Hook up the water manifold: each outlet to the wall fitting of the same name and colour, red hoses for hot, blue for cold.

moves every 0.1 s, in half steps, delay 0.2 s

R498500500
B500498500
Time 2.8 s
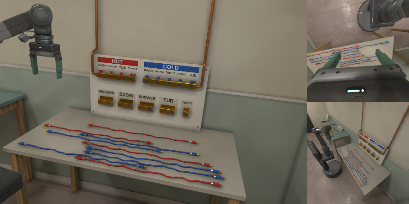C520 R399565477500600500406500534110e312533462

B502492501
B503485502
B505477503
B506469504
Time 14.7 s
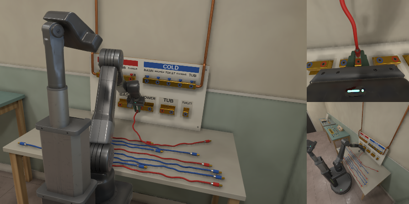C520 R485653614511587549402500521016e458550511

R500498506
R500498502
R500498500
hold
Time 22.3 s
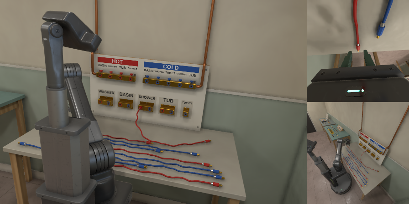C520 R343671599450586509482500402036e406572520

hold
R498502498
R494510498500502500500
R484524501500504500500
R478534501502504500500
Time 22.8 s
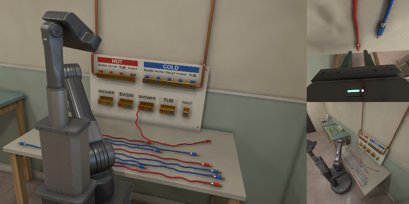C520 R342671599450586509482500402036e405572520

R476538502
R478536501500502500500
R484528501
R490516501500502500464
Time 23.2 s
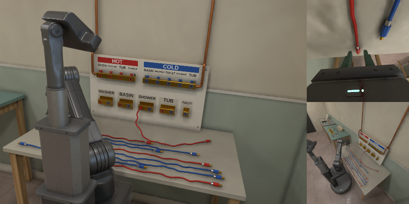C520 R338678599451587510480500402036e402577522

R496506498
R500502498
hold
hold
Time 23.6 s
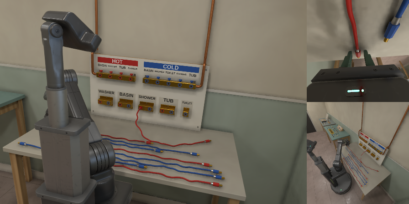C520 R335683600451587511478500402036e399580524

hold
hold
hold
R502486496500502500500
R506470494500506500500
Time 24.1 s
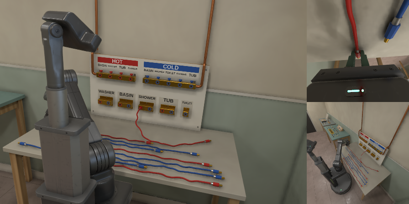C520 R335683600451587511478500402016e399581524

R514444495500512500500
R524422498500522500500
R552408505500536500500
R579408511500550500500
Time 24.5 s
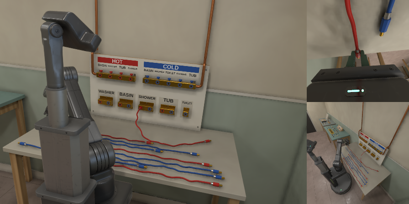C520 R337675599452587514472500404016e401576521

R597420520500558500500
R604438524500560500500
R608450525500562498500
R608456525500564498500
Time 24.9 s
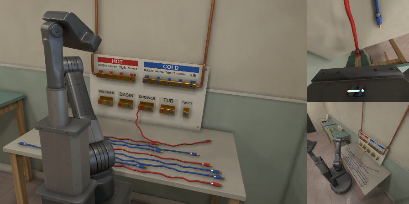C520 R354657603460586531438499422016e410562512

R608464525502564500500
R608470527502564500500
R608478527500564498500
R608486531500564498500
